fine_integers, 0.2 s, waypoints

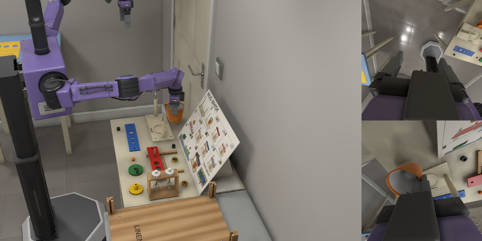R 624 -146 115, 3 6 -100, -39 -92 -7, 5. L 500 309 433, 0 0 -100, 0 -100 0, 94. Base. Camera 35 -1701 1227, 30 76 -57, 93 -35 3
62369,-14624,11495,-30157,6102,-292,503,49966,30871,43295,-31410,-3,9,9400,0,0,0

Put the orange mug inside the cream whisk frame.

61424,-14992,11823,-30617,3066,-128,0,49925,30911,43312,-31412,-3,1,9400,-15,0,-5
